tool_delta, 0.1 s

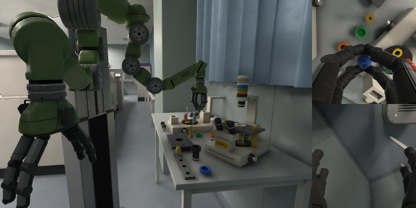R -199 189 300, 0 100 0, 38 0 93, 126, tips 18 -74 147, 18 74 147, -18 74 147, -18 -74 147. L 270 206 1023, -1 100 -2, -72 1 69, 0, tips 19 5 146, 18 -5 147, -18 -5 147, -18 6 146. Base. Camera 1195, 0 17 99, 100 2 0

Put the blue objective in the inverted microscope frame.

R500500500 L448537502499498459500t500483491i500525485m500525485r500476486 B500500500
